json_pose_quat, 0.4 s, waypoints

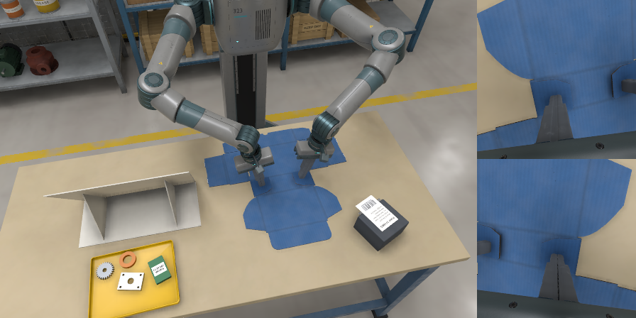R 658 -79 21, -1 20 -98, 0 -98 -20, 0. L 655 80 21, 0 -20 -98, 0 -98 20, 0. Base. Camera 1367 -257 1068, -62 9 -78, 18 98 -4
{"right": {"position": [0.658, -0.079, 0.021], "rotation": [0.101, -0.995, 0.001, 0.003], "gripper": 0.000}, "left": {"position": [0.655, 0.080, 0.021], "rotation": [0.100, 0.995, -0.001, -0.002], "gripper": 0.000}, "base": [0.000, 0.000, 0.000]}

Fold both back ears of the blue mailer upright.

{"right": {"position": [0.661, -0.100, 0.078], "rotation": [0.050, -0.999, -0.001, 0.000], "gripper": 0.005}, "left": {"position": [0.659, 0.103, 0.078], "rotation": [0.044, 0.999, 0.000, 0.001]}}
